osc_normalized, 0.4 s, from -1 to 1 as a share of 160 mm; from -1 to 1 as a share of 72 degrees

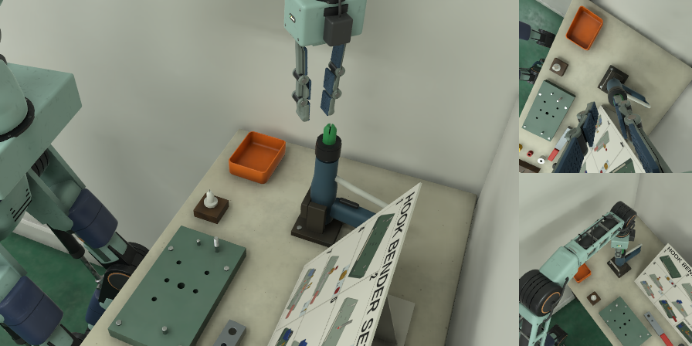R 574 94 275, -1 -1 -100, 79 61 -1, 30. Base. Camera 682 -602 791, -20 70 -69, 96 27 0

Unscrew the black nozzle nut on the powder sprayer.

[0.032, 0.005, 0.001, -0.005, -0.006, -0.346, 0.13, 0.000, 0.000, 0.000]
